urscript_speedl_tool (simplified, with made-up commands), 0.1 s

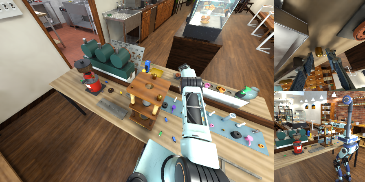R 554 683 683, 61 74 27, -40 0 92, 42. Base. Head 30 52. Camera 713, 0 79 62, 100 0 0

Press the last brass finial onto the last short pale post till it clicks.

speedl(in_tool([0.000, 0.000, 0.000, 0.00, 0.00, 0.00]), a=5)
rq_move(177)
set_base([0.000, 0.000, 0.00])
set_head([0.00, 0.00])
